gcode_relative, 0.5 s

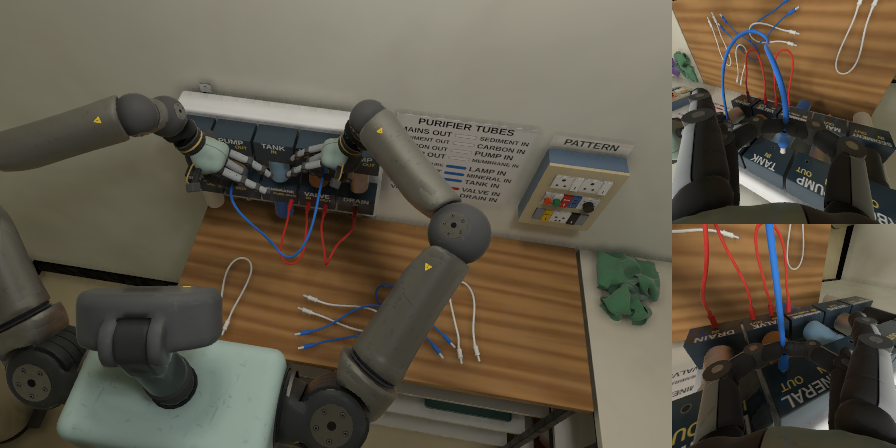R 631 -117 384, 8 43 -90, -6 90 43, 0, tips 0 -10 129, 23 78 145, 0 7 131, -23 77 146. L 534 60 435, 8 -43 -90, 8 90 -42, 0, tips 0 11 128, 23 -86 142, 0 -6 130, -23 -77 145. Base. Camera -132 -258 1329, 56 8 -83, 16 -99 2

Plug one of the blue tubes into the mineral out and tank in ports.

T1 G91 G1 X0.7 Y-0.2 Z0.2
T2 G91 G1 X0.3 Y0.0 Z-0.2
